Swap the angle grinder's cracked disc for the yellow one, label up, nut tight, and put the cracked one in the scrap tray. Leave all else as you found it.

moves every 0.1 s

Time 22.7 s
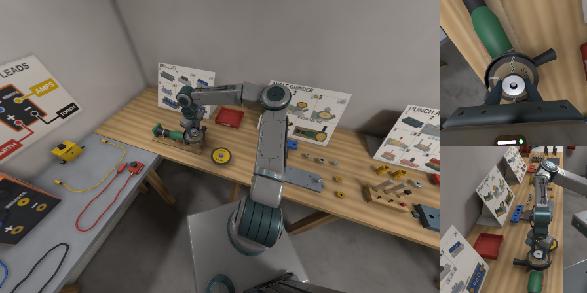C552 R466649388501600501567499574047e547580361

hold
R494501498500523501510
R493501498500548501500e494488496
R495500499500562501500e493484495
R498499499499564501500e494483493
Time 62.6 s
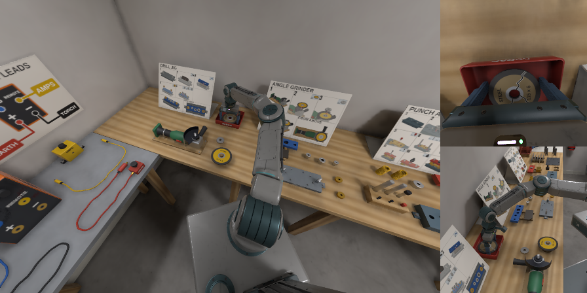C552 R516675444500600500406500533109e553602366

R500500500
R500501500500499500510
hold
R500500499
R498499494
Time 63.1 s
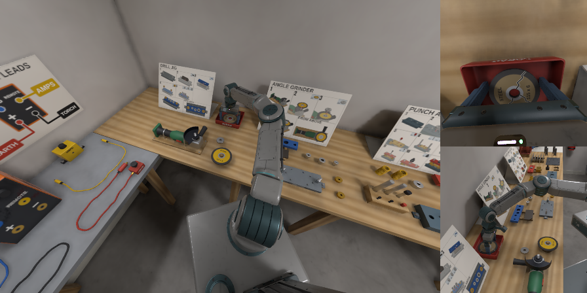C552 R516675444500600500405500532110e553602366

R496495489
R496485489
R498474493500501500500
R499465493500502500500
R499463487500504500500
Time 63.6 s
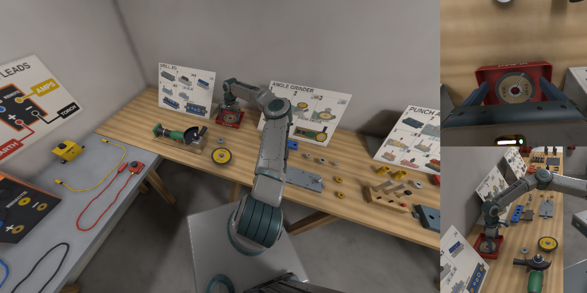C552 R515664439500600501406500534110e556594363

R498473469500510500500e521473485
R497488450499516500500e532473478
R497498437499520501500e535469472
R496500432500521501500e530465470
R495500430500522500500e524465469
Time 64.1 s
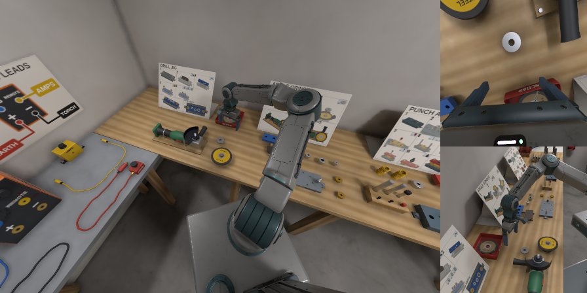C552 R514659412500600501420500560110e570579352

R496500430499522500500e518466469
R496501430499522501500e513467469
R496501430499522501500e509467469
R496500434499521501500e504468471
R496500442499519500500e500472475
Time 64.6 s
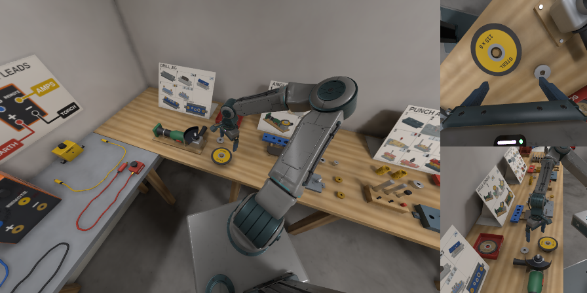C552 R512660378500600501448500585110e576561336

R497500458499514500500
R498501473499509500500
R499500488
R499500495
R499500499500500501500
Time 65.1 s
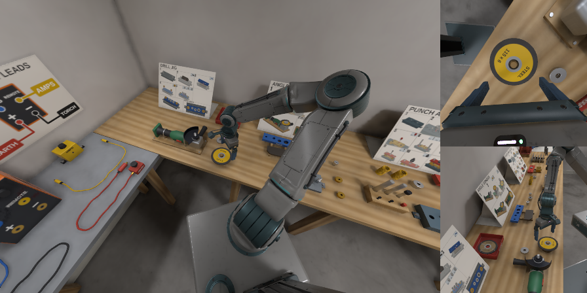C552 R511660367501600500458500591110e575554330

hold
hold
R499507501
R497514502
R497518501e498511514
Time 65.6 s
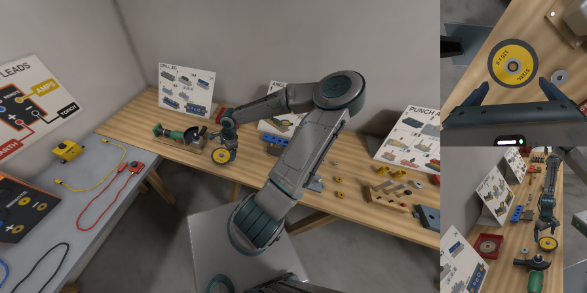C552 R510663368500600500457500591110e574556332

R498516500500499500500
R498513499
R496510498
R495506497
R494503497
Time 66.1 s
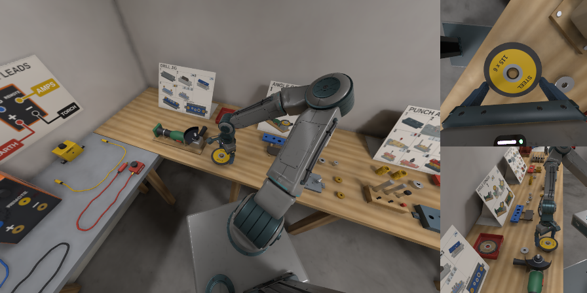C552 R509669367500600500457500590110e573559336

R494501497
R494500497
R495500498
hold
R497500498500500500490
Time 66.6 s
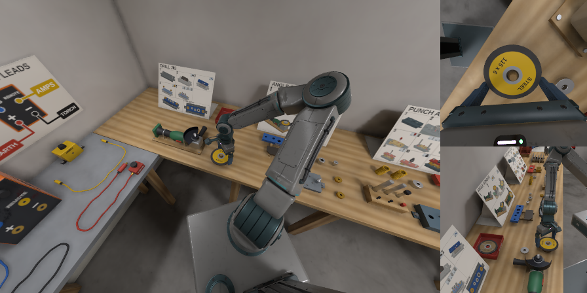C552 R507669366501600500457500590110e571559337

R497500498500500500490
R497500498499500501490
hold
hold
hold
R499493499
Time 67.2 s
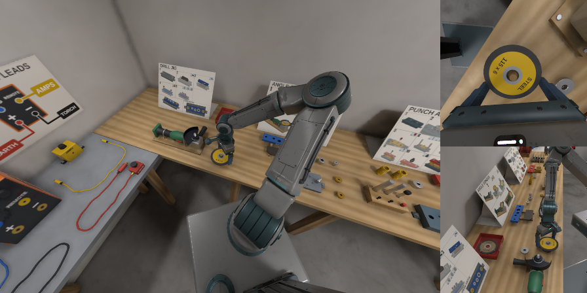C552 R507669366501600500457500590109e571559337

R500485500e505495491
R501468501e507488482
R500455501500498500500e507483476
R497452502501489500500e507486479
R494459504500477500500e508496489
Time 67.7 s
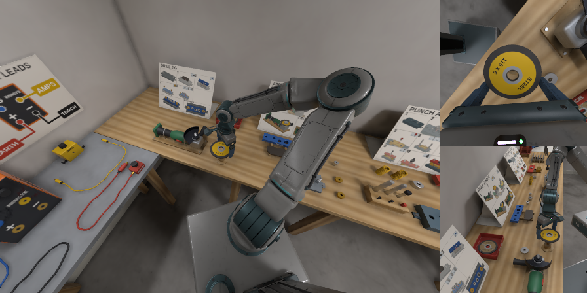C552 R507651367500600501448500585109e574553329

R491470506500462500500e509509502
R488480508500450500500e509519513
R486487508500444500500e507525520
R486492508500443500500e504526522
R486495508500443500500e501527523
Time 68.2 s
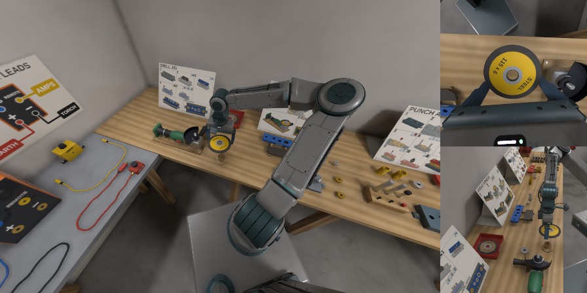C552 R501643371500600500401500513109e578561335

R485497508500443500500e499527523
R485499508500443500500e496527523
R485500508500442500500e495527522
R485500508500442501500e492526521
R485500508500443501500e492524519
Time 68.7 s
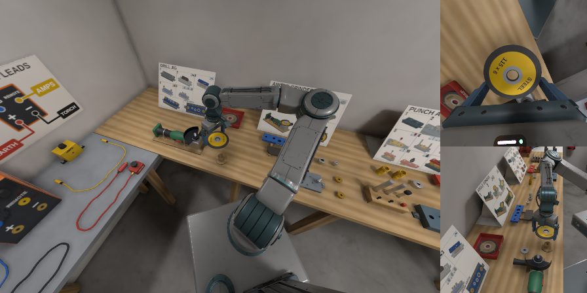C552 R493642375500600500437500422109e576575346

R486500508500443500500e491523518
R486500507500443500500e489522517
R486500507500443500500e488521516
R486500507500442500500e488520515
R486500508501442500500e487519514
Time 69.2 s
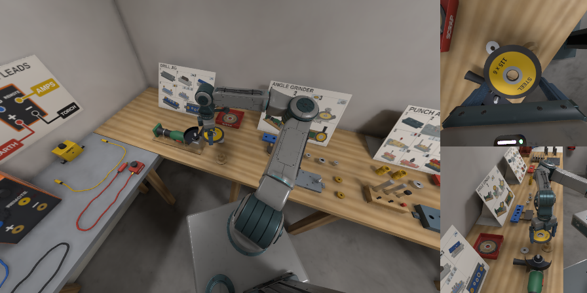C552 R486642379501600499533499405109e570587355

R485500508501443501500e486518513
R485499508500443501500e486517512
R486499508500443500500e485515511
R486500508500442500500e485513510
R486500508501442500500e486513509
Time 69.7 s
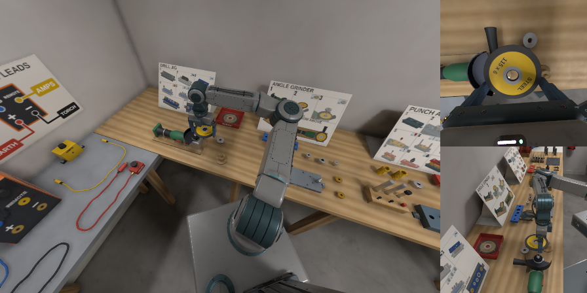C552 R479642383500600499597499477109e563595361

R486500508501442501500e485500506
R487501507500443501500e487497504
R489502506500443500500e488503505
R491505504500443500500e490512506
R494507504501447501500e494515505
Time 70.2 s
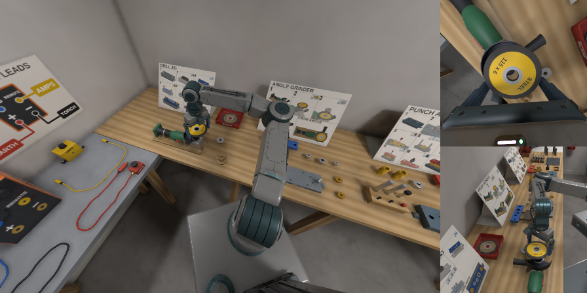C552 R473644386501600500571500570109e556598364

R496508502500454501500e498513503
R498507501500467501500e498509502
R499505500500479500500e500506501
R500502500500489500500
hold
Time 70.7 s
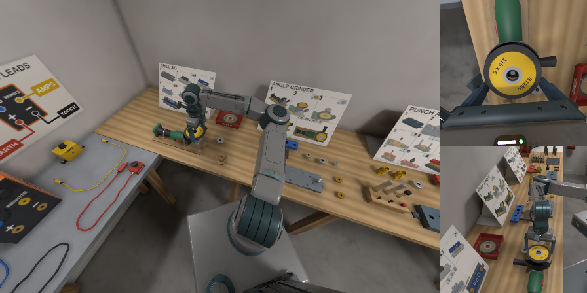C552 R472646387500600500534500594109e555602365

R500500500
hold
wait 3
R500504500
R500509500501499500500
R500513500
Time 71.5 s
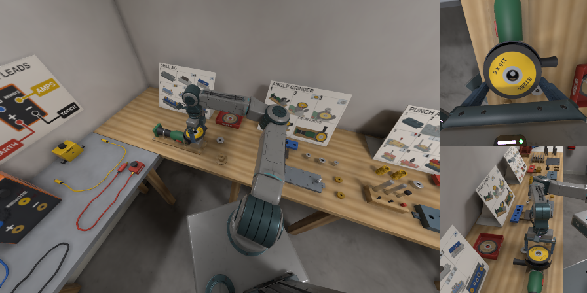C552 R472648387500600500534500594109e555603365

R500512500
R500511500
R500508500
R500505500
R500503500
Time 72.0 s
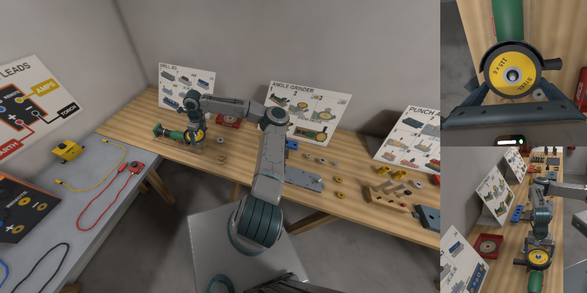C552 R472653387500600500534499594109e556605365

hold
hold
R500501500499500500510
hold
R501501500
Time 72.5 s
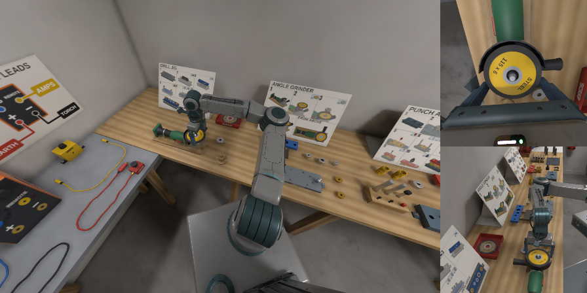C552 R472654387500600500534500594110e556605365

R506501498e507503498
R511498496e510503497
R511490496e511497496
R508481499500501500464e506492497
R512479504500505500500
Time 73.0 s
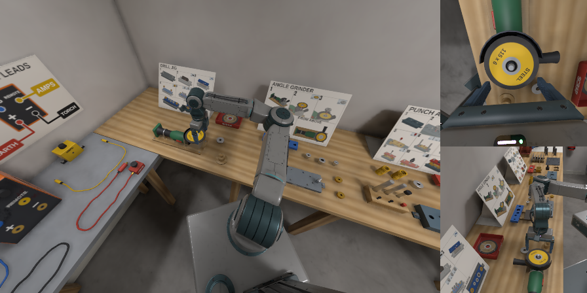C552 R476649386500600500535500594087e559605364

R521480510500511500500
R537488518500521500500e526492488
R549498525500529500500e535500484
R550515525500536500500e534506484
R543530521500539500500e529513486
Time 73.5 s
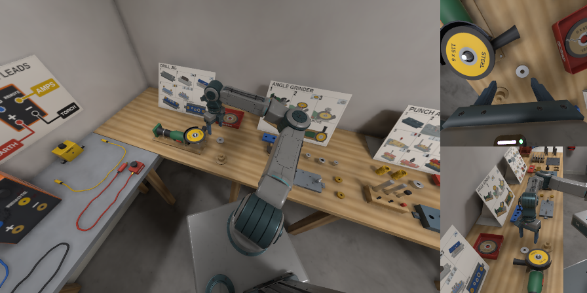C552 R496649396500600500573500568074e572603358

R526542513500536499500e518518492
R513546506500530499500e511523496
R503537501500521499500
R500524500500513500500
R500511500501506500500
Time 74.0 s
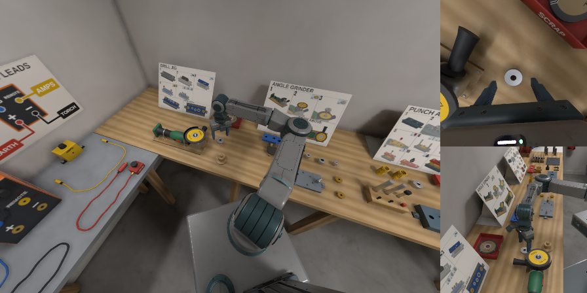C552 R501666399500600500594500533074e577611356

R500505500
hold
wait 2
R500509500500500500488
R500519500e499512501
R500522500e500515501
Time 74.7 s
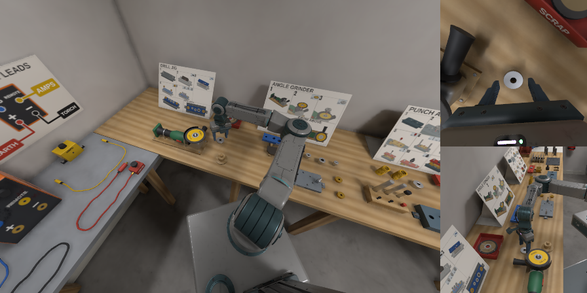C552 R502670399500600500594499533062e578614356

R499518500
R500510500
R500505500
hold
hold
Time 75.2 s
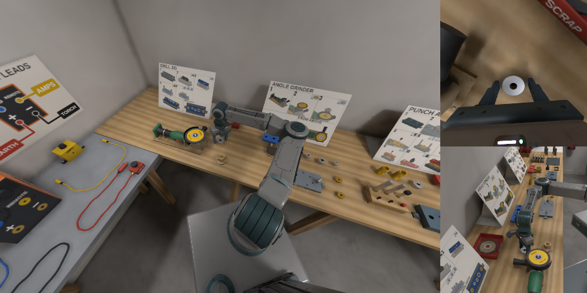C552 R501676399500600500594500533062e578617356

R500500500500500500460
R500500500500500500460
R500500500500500500460
R500499500500500500490
R500499500500500500490
R500499500500500500490
R500500500
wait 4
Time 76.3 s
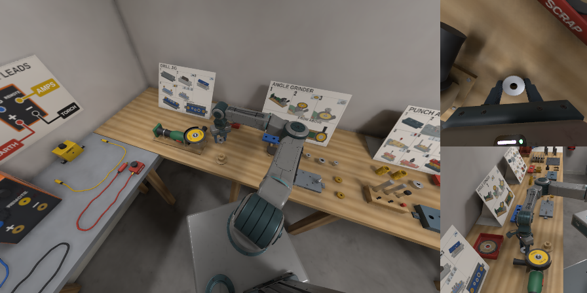C552 R501676399500600500594500533047e578617356

R500490500
R500477500
R500460500e499480500
R499449500e496476501
R493443499499496500500e492471502
